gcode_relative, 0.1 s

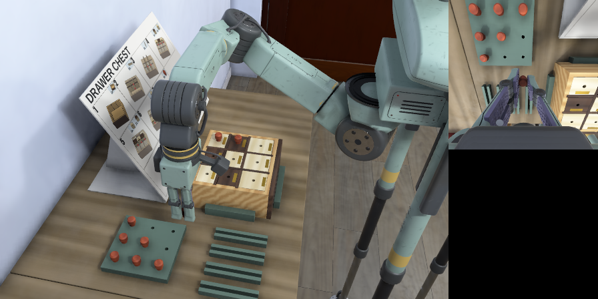R 572 274 94, 1 1 -100, 0 -100 -1, 14. Base. Camera 382 802 720, 16 -74 -65, -98 -21 0

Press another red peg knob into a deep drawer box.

G91 G1 X-13.4 Y-20.0 Z6.4 A0.0 B0.0 C0.0 S7.6
